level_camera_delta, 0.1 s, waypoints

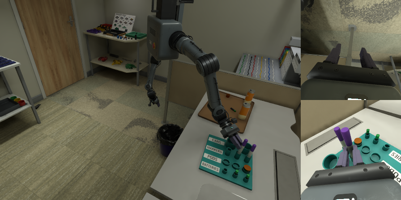R 543 759 699, 46 46 -76, -86 0 -52, 17. L 116 1141 1624, 32 87 39, -77 0 63, 60. Base. Camera 1581, 2 56 83, 100 -4 0

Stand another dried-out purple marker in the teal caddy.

R501516500501500501495 L500500500500500499500 B500500500
